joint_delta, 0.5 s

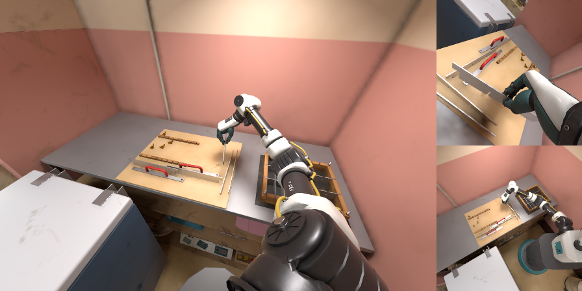R joints 32 59 75 82 -88 -49, 472 -540 144, 0 0 -100, 76 64 -1, 0, tips 15 38 124, 25 52 126, 6 51 126, -10 42 57, -22 41 52. Torso joints 358. Base. Head -45 38. Camera 66 -68 630, 53 -56 -64, -71 -70 2

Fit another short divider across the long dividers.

R489510509513508504500t501509497i499496499m500495498r500500500l500500500 B493501489
